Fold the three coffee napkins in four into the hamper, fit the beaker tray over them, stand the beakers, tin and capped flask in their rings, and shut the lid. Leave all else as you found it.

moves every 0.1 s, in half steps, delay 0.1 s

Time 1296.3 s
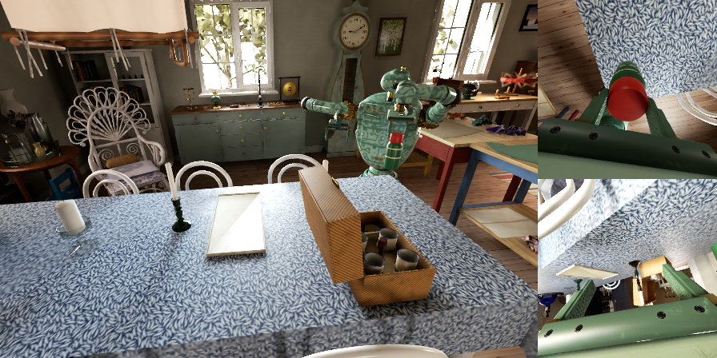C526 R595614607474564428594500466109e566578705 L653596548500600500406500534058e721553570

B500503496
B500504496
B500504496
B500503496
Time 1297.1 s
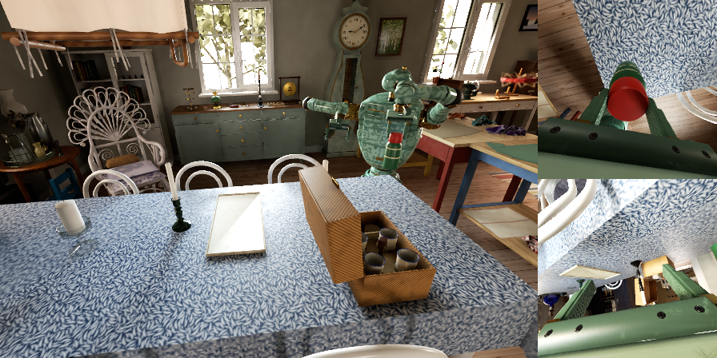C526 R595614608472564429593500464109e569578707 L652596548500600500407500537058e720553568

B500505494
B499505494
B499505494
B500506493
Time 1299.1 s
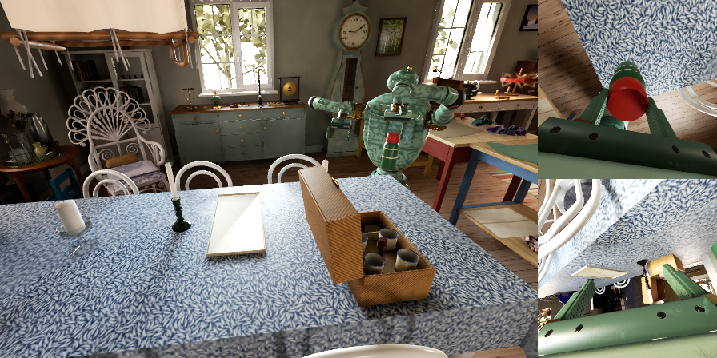C526 R598614613466564431589500455109e581578713 L648596548500600500411500545058e718553562

B500503496
B500503496
B499503497
B499502497
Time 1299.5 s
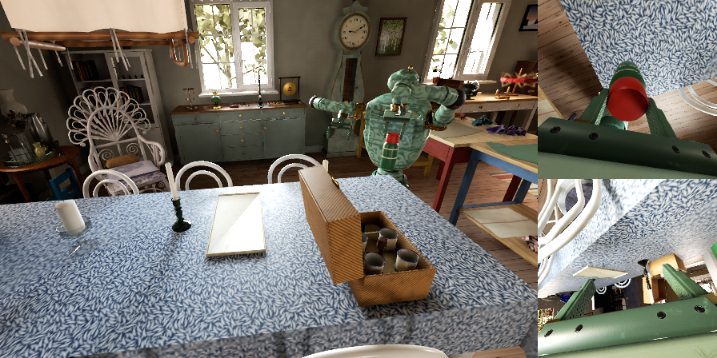C526 R598614613465564432589500454109e582578714 L648596548500600500411500546058e718553561

B500502498
B500502498
hold
hold
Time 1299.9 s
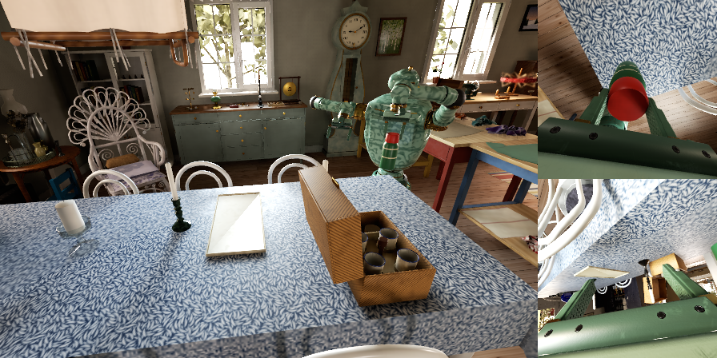C526 R598614613465564432589500454109e583578714 L647597548500600500412500547058e718553561

hold
B500500499
hold
B500501499
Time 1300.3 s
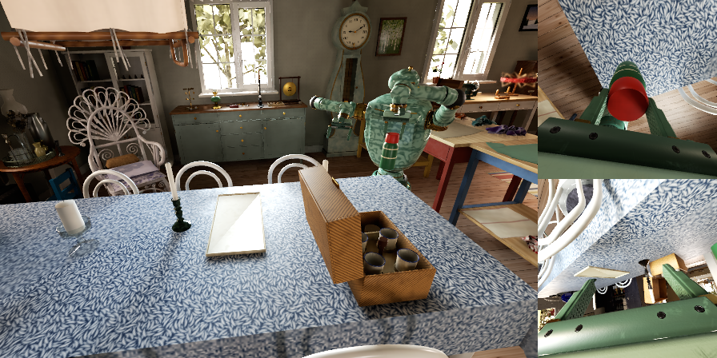C526 R598614614465564432589500454109e583578715 L647596548500600500412500547058e718553561

hold
B500502498
B500502498
B500502497
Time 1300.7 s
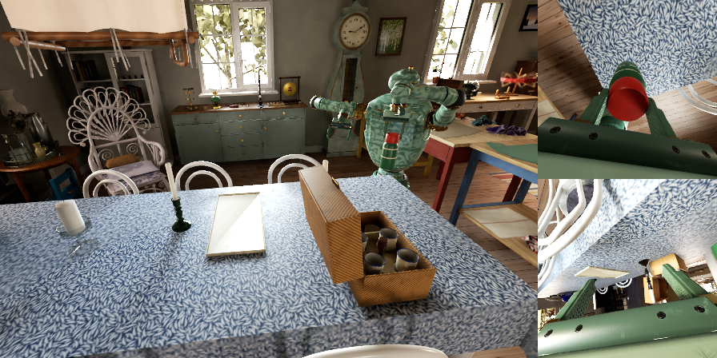C526 R598614614464564432588500453109e584578715 L647596548500600500412500547058e718553560

B500503497
B500503497
B500503496
B499503496
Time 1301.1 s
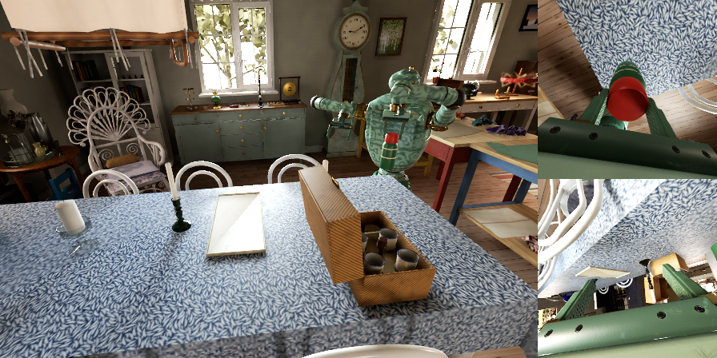C526 R598614614464564433588500453109e585578715 L647596548500600500412500548058e718553560

B499504495
B500504495
B500505495
B500505495
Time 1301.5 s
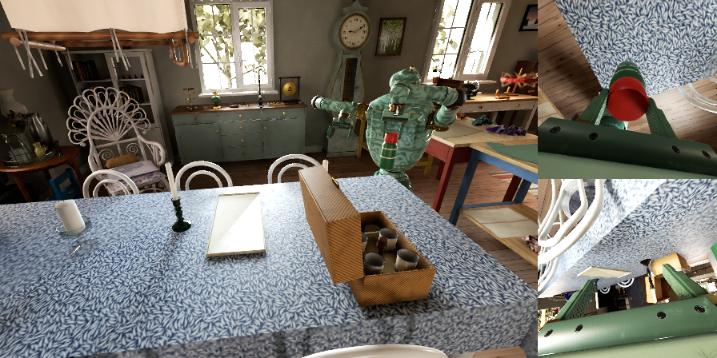C526 R599614615463564433587500451109e586578716 L646596548500600500413500549058e717553559

B499505494
B499505494
B500505494
B500505494
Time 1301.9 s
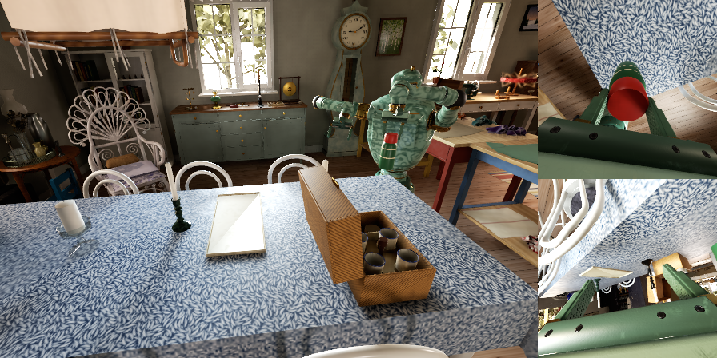C526 R599614616462564434587500450109e589578717 L646596548500600500414500550058e717553558

B500505494
B499505493
B499506493
B500506494
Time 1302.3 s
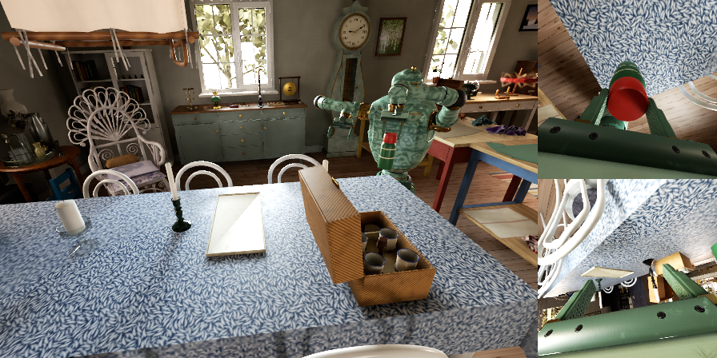C526 R600614617460564435585500448109e592578719 L645597548500600500415500552058e716553556

B500505494
B499505494
B499505493
B500505493
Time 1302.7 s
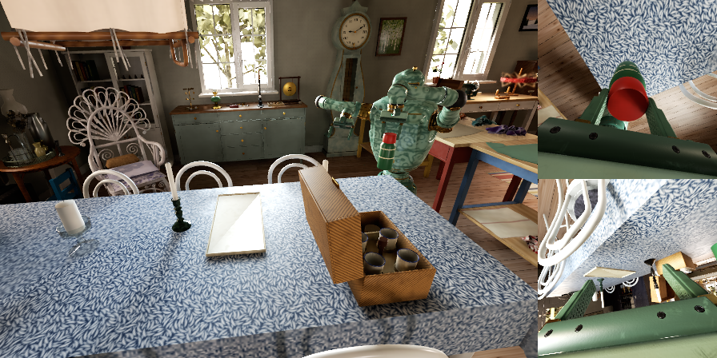C526 R600614618459564435585500447109e594578719 L644597548500600500416500554058e716553555

B500506494
B500506494
B499505494
B499504495
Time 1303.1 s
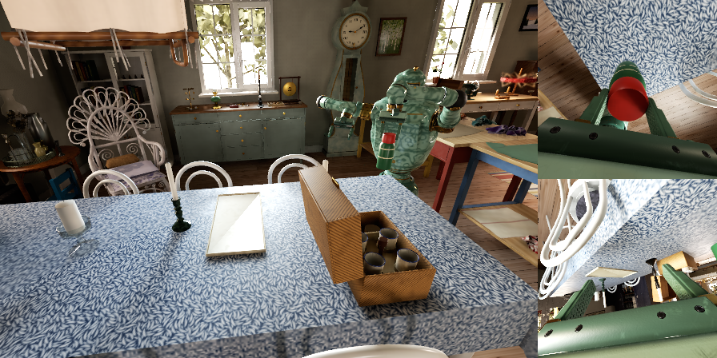C526 R601614618458564436584500445109e596578720 L643597548500600500417500555058e715553554

B500504495
B500504495
B500504495
B500504496
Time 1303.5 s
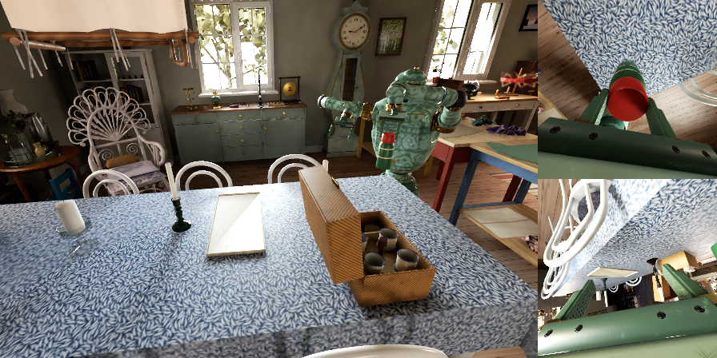C526 R601614619457564437583500444109e599578721 L643597548500600500418500557058e714553552

B500503496
B499503496
B499503497
B500502498
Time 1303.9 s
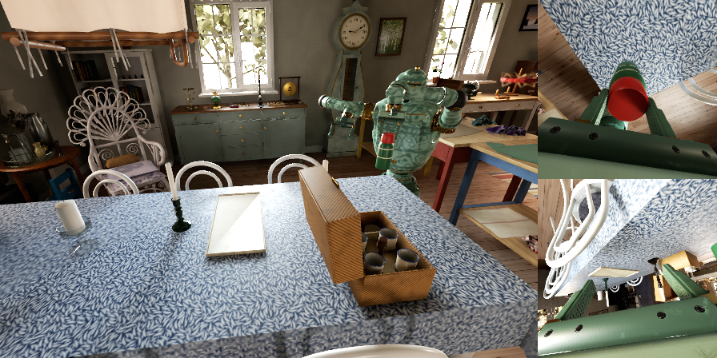C526 R602614620456564437582500443109e600578722 L642597548500600500418500558058e714553552

B500502498
B500502498
hold
B500501499
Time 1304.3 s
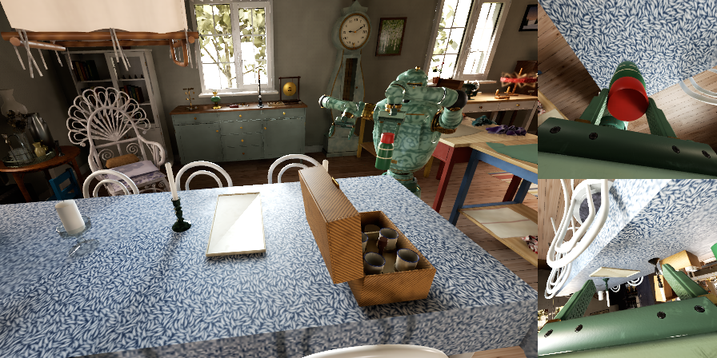C526 R602614620456564438582500442109e601578722 L642596548500600500419500558058e714553551

hold
hold
hold
B500501499
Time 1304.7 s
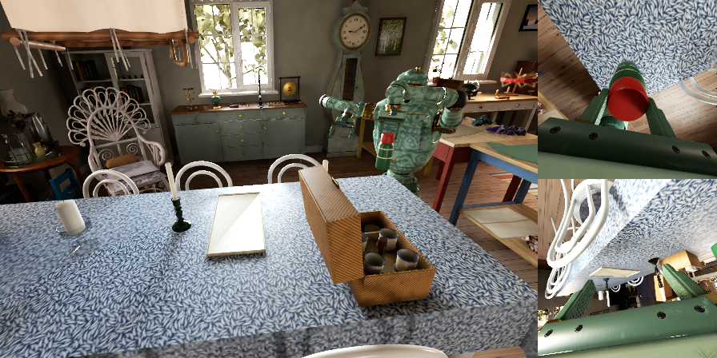C526 R602614620456564438581500442109e601578722 L642596548500600500419500558058e714553551

hold
B500501498
B500502497
B500502497
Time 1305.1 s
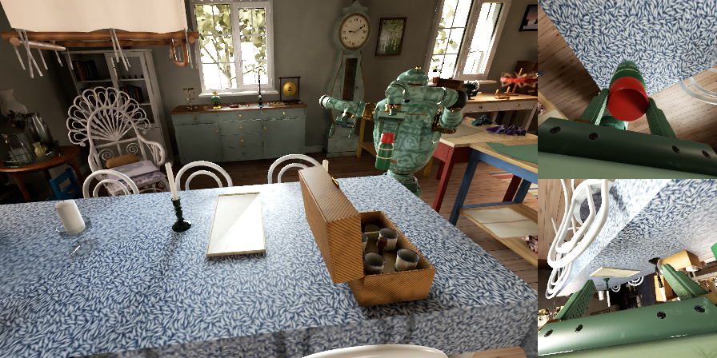C526 R602614621455564438581500442109e602578723 L642596548500600500419500559058e713553551

B499503497
B499503497
B500503496
B500503496
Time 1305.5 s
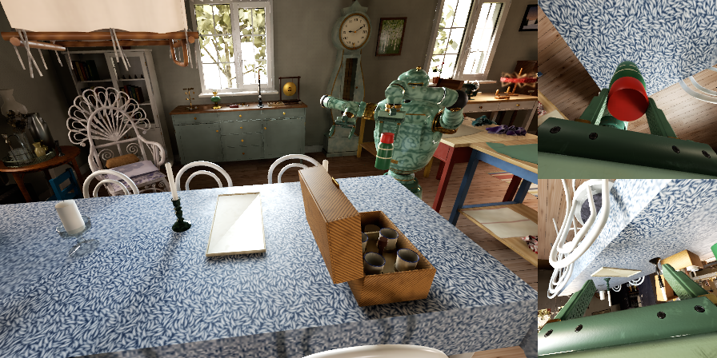C526 R603614621455564438581500441109e603578723 L642596548500600500420500559058e713553550

B500504495
B500504495
B500505495
B499505495
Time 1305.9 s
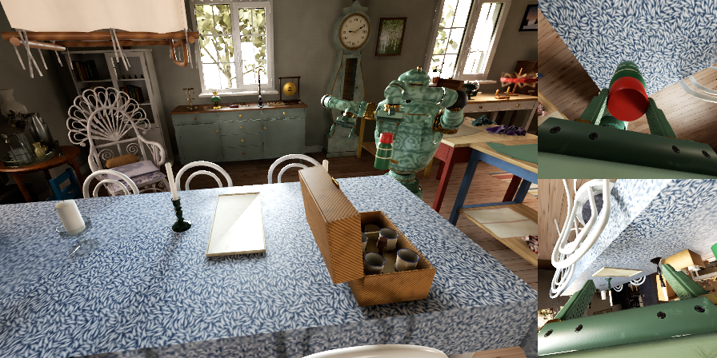C526 R603614622454564439580500440109e605578724 L641596548500600500421500561058e712553549

B499505494
B500505494
B500505494
B499505494
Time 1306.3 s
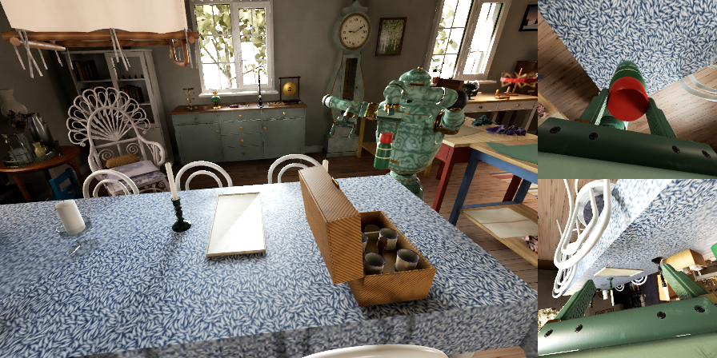C526 R604614622453564440579500438109e607578724 L640596549500600500422500562058e712553548

B499505494
B500505494
B500506493
B500506493
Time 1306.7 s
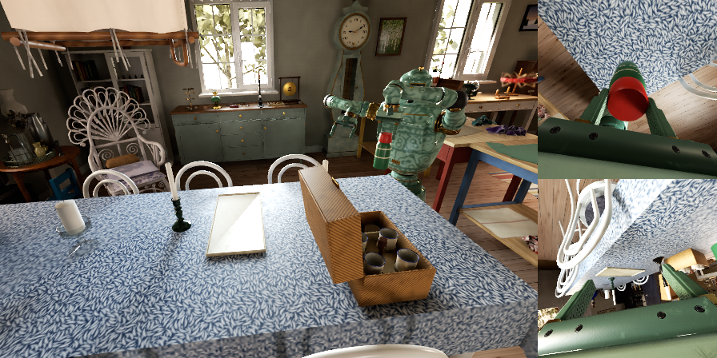C526 R604614623452564441578500437109e610578725 L640596549500600500423500563058e711553547

B499505494
B499505494
B500506493
B500506493
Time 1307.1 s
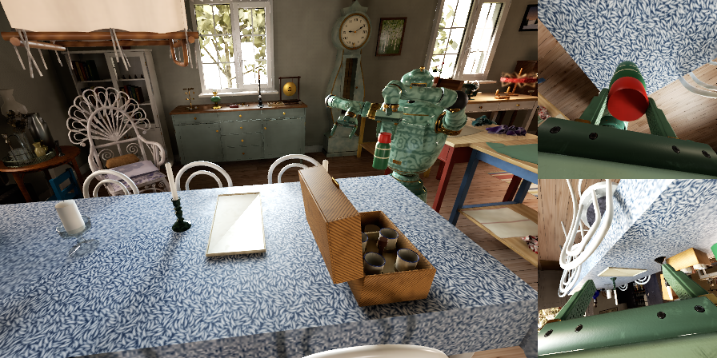C526 R605614624451564441576500435109e612578726 L639596549500600500424500565058e711553546

B499505494
B499505495
B500505494
B500504494
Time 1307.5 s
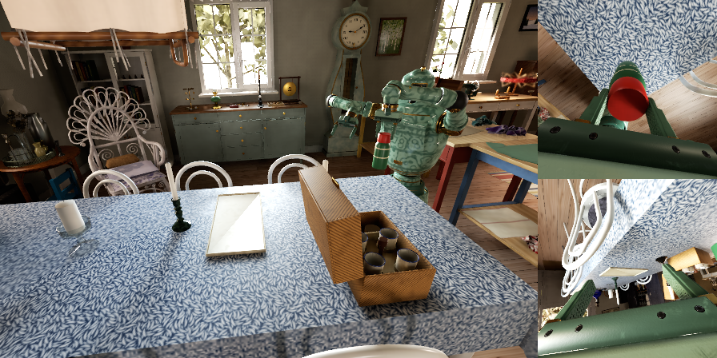C526 R606614625450564442575500434109e615578726 L638596549500600500425500566058e710553545

B500504495
B500504495
B499504495
B499504496
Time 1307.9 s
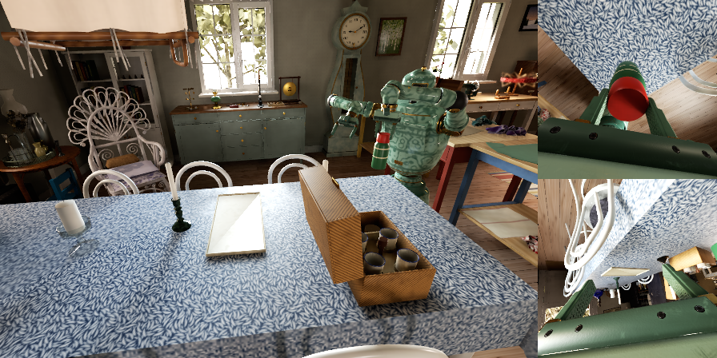C526 R606614626449564443574500433109e617578727 L637596549500600500426500568058e709553544

B500504496
B500503496
B500502497
B500502498
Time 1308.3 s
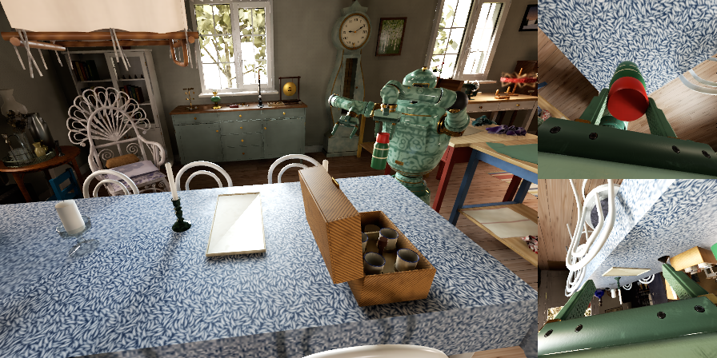C526 R607614626448564444573500432109e619578727 L637597549500600500427500568058e709553543

B500502498
B500502498
hold
B500501499
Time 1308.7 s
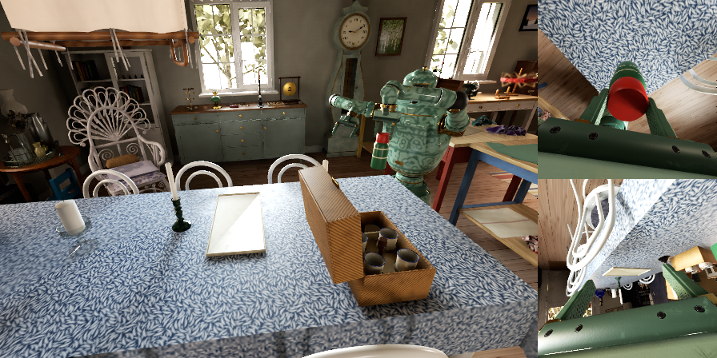C526 R607614626448564444573500432109e620578727 L637596549500600500427500569058e708553543

hold
hold
hold
B500501499
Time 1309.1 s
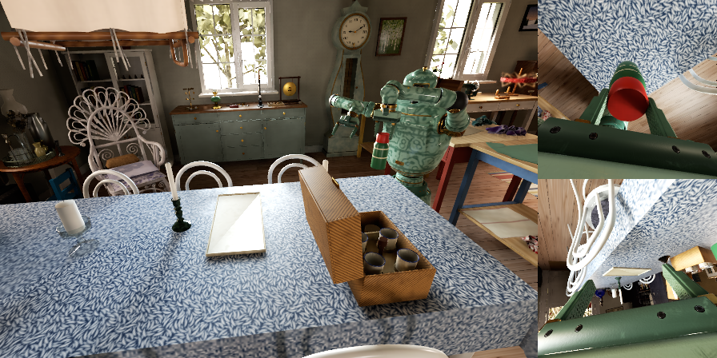C526 R607614626448564444573500431109e620578727 L637596549500600500428500569058e708553543

B500501498
B499501498
B499502498
B500502497
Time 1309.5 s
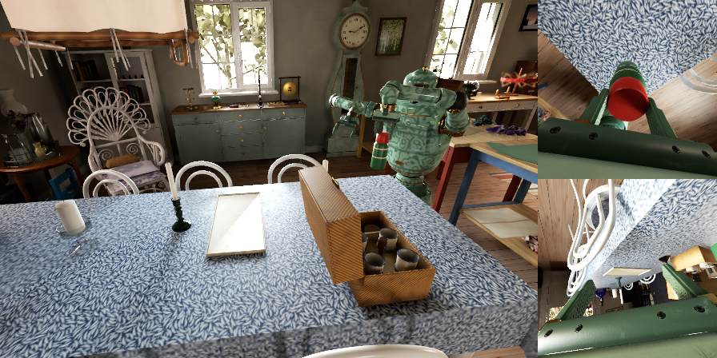C526 R607614627447564444572500431109e621578728 L637597550500600500428500569058e708553543

B500503497
B500503497
B500503496
B500503496
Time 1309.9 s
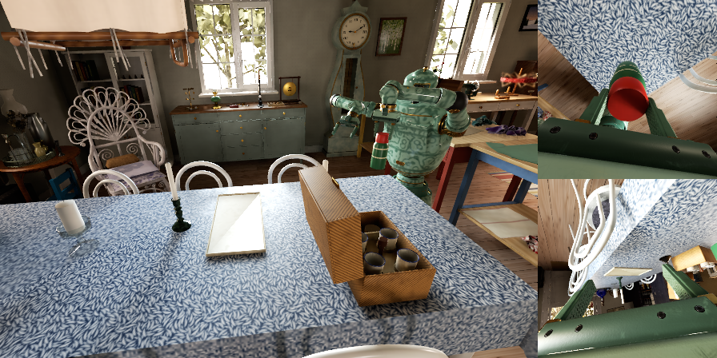C526 R608614627447564445572500430109e622578728 L636597550500600500428500570058e708553542

B500504496
B499504495
B499504495
B500505495
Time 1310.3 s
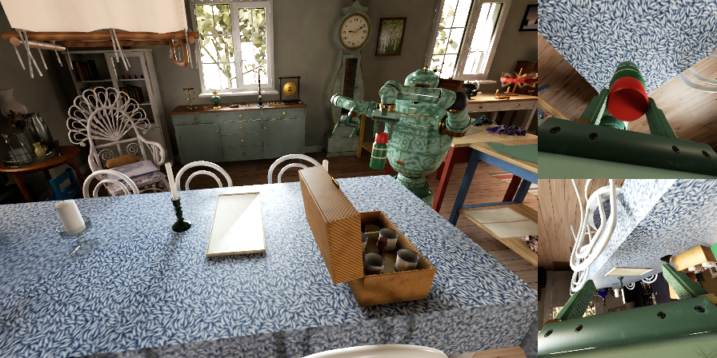C526 R608614628446564446571500429109e624578728 L636597550500600500429500571058e707553541

B500505494
B500505494
B499505494
B499505494
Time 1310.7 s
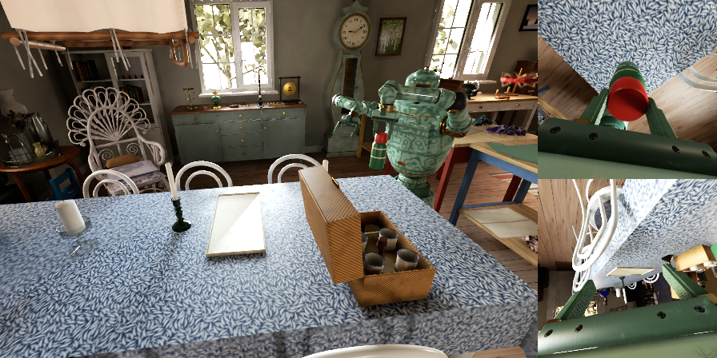C526 R609614628445564447570500428109e626578729 L635596550500600500431500572058e706553540

B500505494
B500505494
B499506494
B499506493
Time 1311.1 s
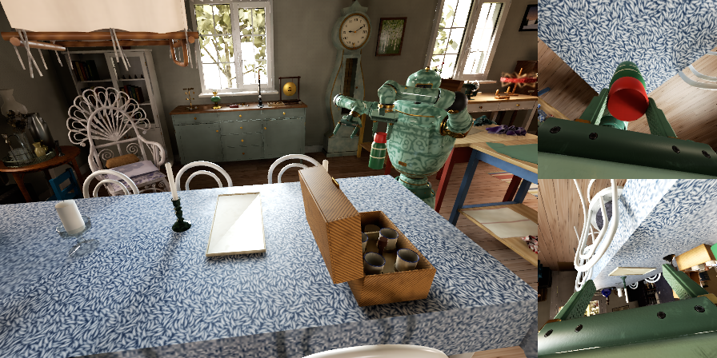C526 R610614629444564448568500427109e629578729 L634597550500600500432500573058e705553539

B500505493
B500505494
B500506494
B499506494
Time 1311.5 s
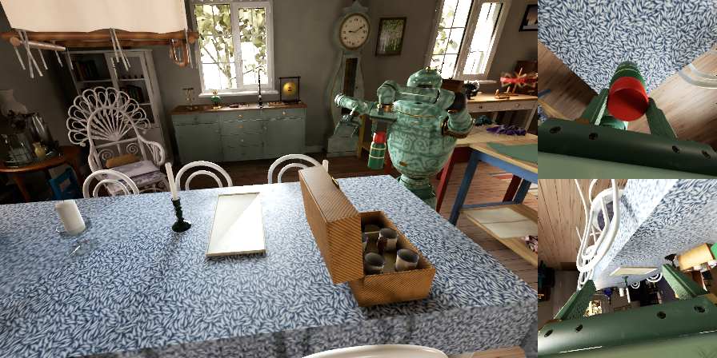C526 R610614630443564449567500426109e631578729 L634597551500600500433500575058e704553538

B499505494
B500505494
B500505493
B500505494
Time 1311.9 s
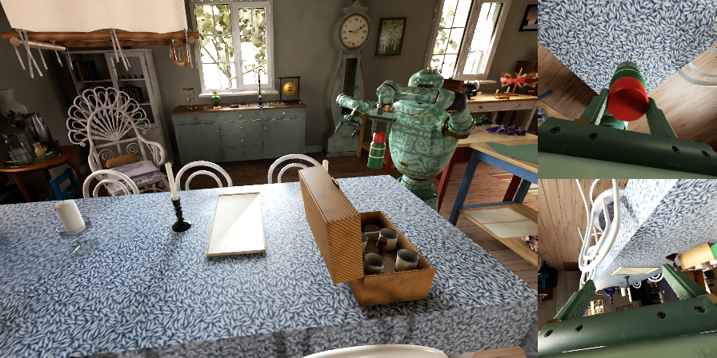C526 R611614630442564450565500424109e634578730 L633596551500600500435500576058e704553537

B499505495
B499504495
B500504495
B500504495
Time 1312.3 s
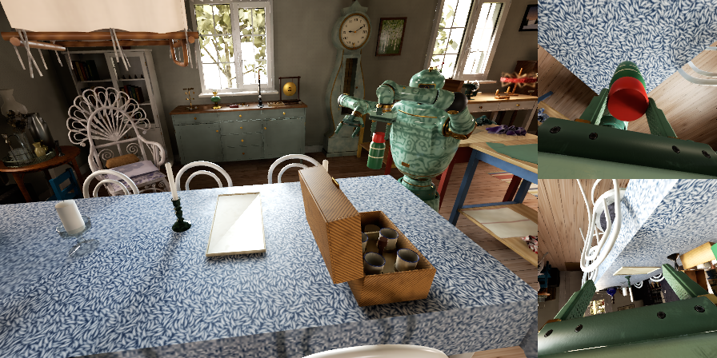C526 R612614631441564451564500423109e637578730 L633596551500600500436500577058e703553536

B500504495
B500503496
B500503496
B499503497
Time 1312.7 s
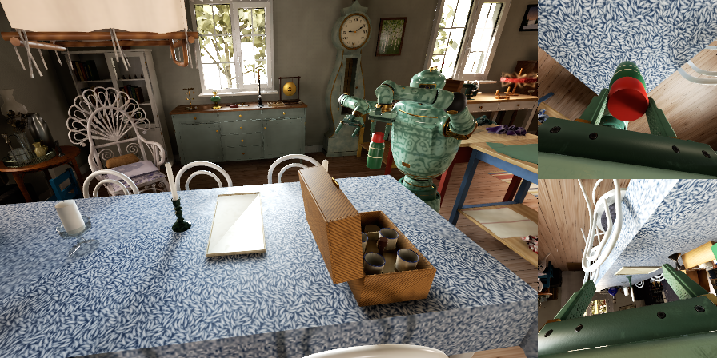C526 R613614632441564452563500422109e639578730 L632596551500600500437500578058e702553535

B499503497
hold
B500502498
hold
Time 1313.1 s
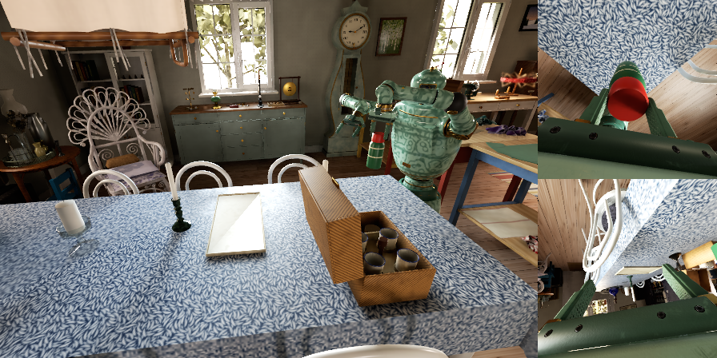C526 R613614632440564452563500422109e640578730 L632596552500600500438500578058e702553535

B500501498
hold
hold
hold
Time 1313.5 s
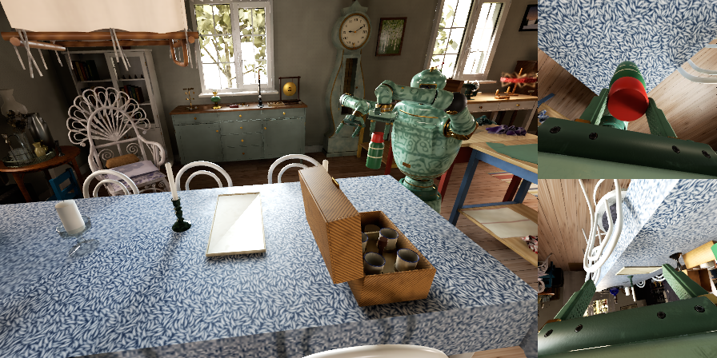C526 R613614632440564452562500422109e640578730 L632596552500600500438500579058e701553535

hold
B500501499
hold
B500502498
B500503497
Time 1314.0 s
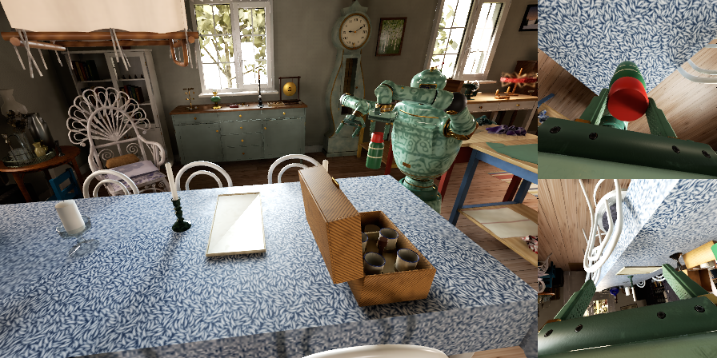C526 R613614632440564452562500422109e641578730 L632596552500600500438500579058e701553535

B500503497
B500502497
B500503496
B499504496
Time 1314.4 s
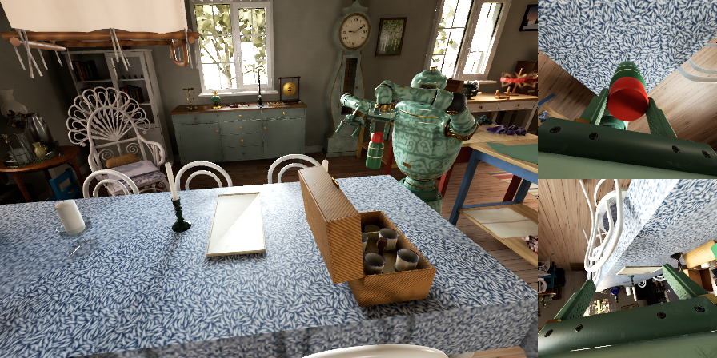C526 R614614632440564453561500421109e642578730 L631596552500600500439500579058e701553534

B499504496
B500504496
B500504495
B500504494
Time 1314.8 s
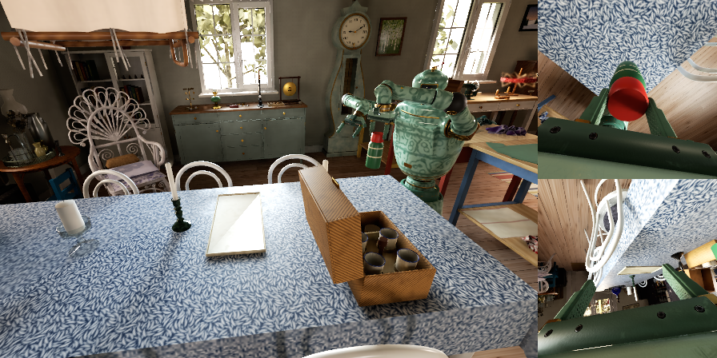C526 R614614633439564454560500420109e644578730 L631596552500600500440500580058e700553533

B500504494
B499505494
B499505494
B500505494
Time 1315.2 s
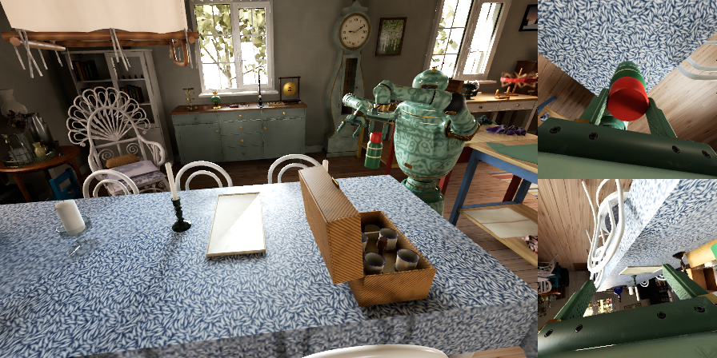C526 R615614633438564455559500419109e646578730 L630597552500600500442500581058e699553533

B500505494
B499506494
B499506494
B500505494
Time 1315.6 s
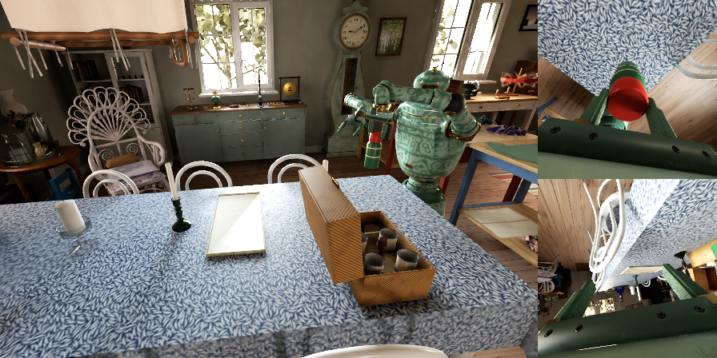C526 R616614634437564456557500418109e649578730 L630597553500600500443500582058e698553532

B500505493
B500506493
B499506494
B499505494
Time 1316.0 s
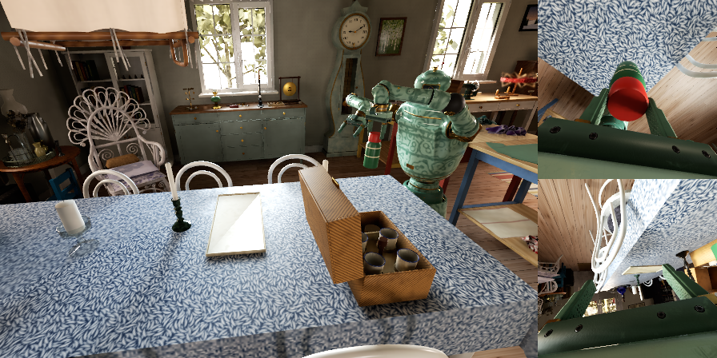C526 R617614635436564457556500417109e652578730 L629596553500600500445500583058e697553531

B500505494
B500505494
B499505494
B499505494
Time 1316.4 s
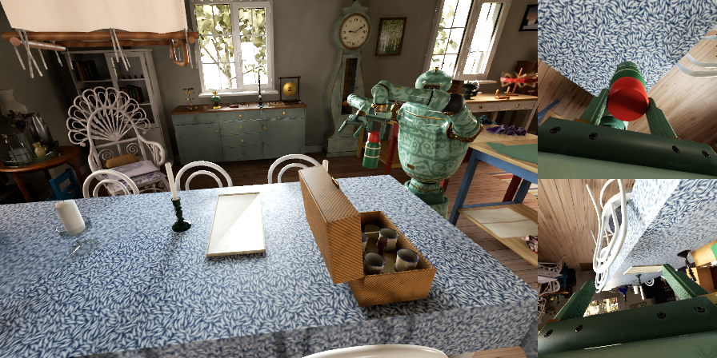C526 R618614635436564459554500416109e655578730 L628597553500600500446500584058e696553530

B500505494
B500504495
B500504495
B500504495
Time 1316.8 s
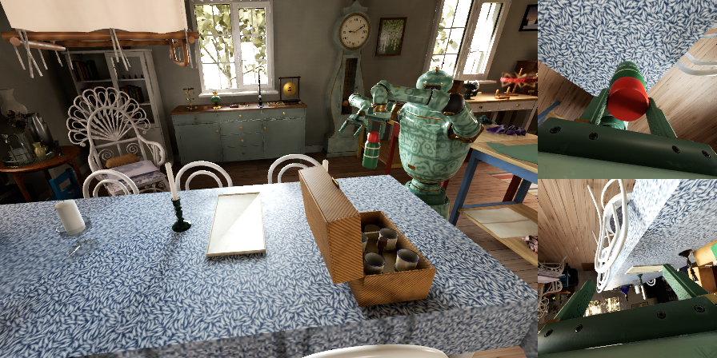C526 R619614636435564459553500415109e657578730 L628597554500600500448500585058e695553529

B499504496
B499503496
B500503496
B500503497
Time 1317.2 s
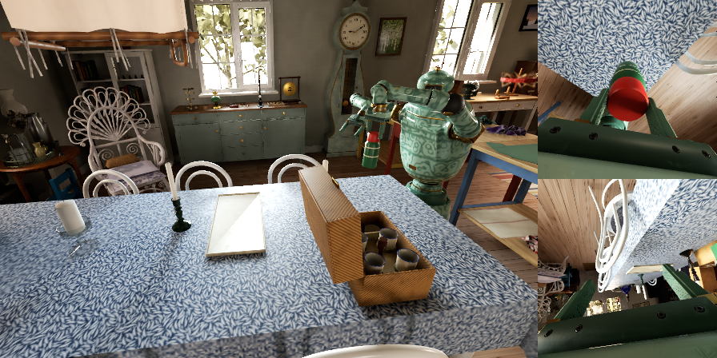C526 R619614636434564460552500414109e659578730 L627596554500600500449500586058e694553528

B500502498
B500502498
hold
B500501498
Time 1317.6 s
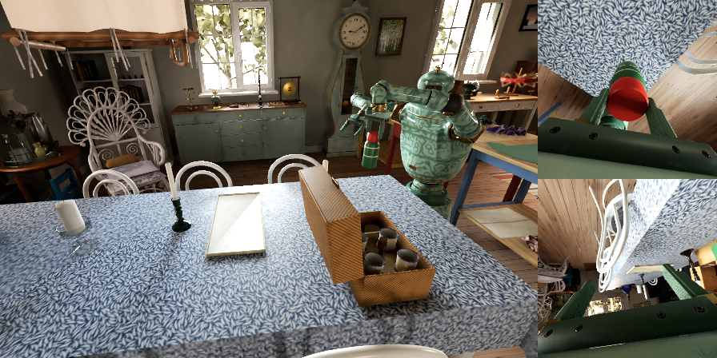C526 R620614636434564461551500414109e660578730 L627596554500600500449500586058e694553528

hold
hold
B500501499
B500503497
